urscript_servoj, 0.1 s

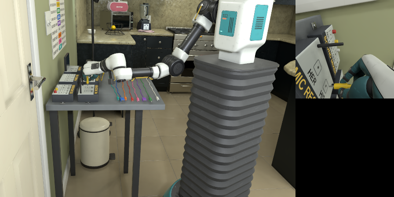R joints 27 8 66 -52 -58 21, 573 -443 937, -7 -72 -69, 93 -30 21, 0, tips 12 35 124, 16 56 126, 7 45 63, -10 43 56, -22 42 51. Torso joints 415. Base. Camera 1088 828 1338, -55 -76 -34, -82 56 6
servoj([0.4655, 0.1347, 1.1449, -0.9054, -1.0177, 0.3654])
rq_move(255)
set_thumb([0.012, 0.035, 0.124])
set_index([0.016, 0.056, 0.126])
set_middle([0.007, 0.045, 0.063])
set_ring([-0.010, 0.043, 0.056])
set_little([-0.022, 0.042, 0.051])
set_torso([0.415])
set_base([0.000, 0.000, 0.0000])

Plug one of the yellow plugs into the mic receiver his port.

servoj([0.4618, 0.1332, 1.1273, -0.9399, -1.0062, 0.4049])
set_thumb([0.018, 0.065, 0.112])
set_index([0.021, 0.026, 0.111])
set_middle([0.007, 0.044, 0.063])
set_ring([-0.010, 0.044, 0.056])
set_little([-0.021, 0.041, 0.051])
set_base([0.000, 0.000, -0.0004])
